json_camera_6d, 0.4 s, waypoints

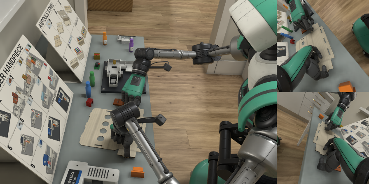R -12 70 1064, -10 85 51, -29 46 -84, 17, tips 17 24 106, 17 69 108, 6 44 74, -10 40 66, -22 39 60. L -39 195 900, -6 91 41, 6 41 -91, 16, tips 17 -25 106, 17 -68 107, 6 -44 74, -10 -40 66, -21 -39 60. Base. Camera 723, 6 -78 -63
{"right": {"position": [-0.012, 0.070, 1.064], "rotation": [0.951, 0.231, -0.204, -0.293, 0.465, -0.836], "gripper": 0.017, "thumb": [0.017, 0.024, 0.106], "index": [0.017, 0.069, 0.108], "middle": [0.006, 0.044, 0.074], "ring": [-0.010, 0.040, 0.066], "little": [-0.022, 0.039, 0.060]}, "left": {"position": [-0.039, 0.195, 0.900], "rotation": [0.996, 0.029, 0.081, 0.062, 0.411, -0.910], "gripper": 0.016, "thumb": [0.017, -0.025, 0.106], "index": [0.017, -0.068, 0.107], "middle": [0.006, -0.044, 0.074], "ring": [-0.010, -0.040, 0.066], "little": [-0.021, -0.039, 0.060]}, "base": [0.000, 0.000, 0.000]}

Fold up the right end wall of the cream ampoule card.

{"right": {"position": [-0.014, 0.078, 1.054], "rotation": [0.948, 0.236, -0.213, -0.309, 0.519, -0.797], "gripper": 0.018, "thumb": [0.017, 0.024, 0.106], "index": [0.017, 0.069, 0.108], "middle": [0.006, 0.044, 0.074], "ring": [-0.010, 0.040, 0.067], "little": [-0.021, 0.038, 0.060]}, "left": {"position": [-0.040, 0.202, 0.904], "rotation": [0.997, 0.023, 0.078, 0.062, 0.394, -0.917], "gripper": 0.021, "thumb": [0.017, -0.025, 0.106], "index": [0.015, -0.079, 0.112], "middle": [0.006, -0.044, 0.074], "ring": [-0.010, -0.040, 0.066], "little": [-0.021, -0.039, 0.060]}, "base": [0.000, 0.000, 0.000]}
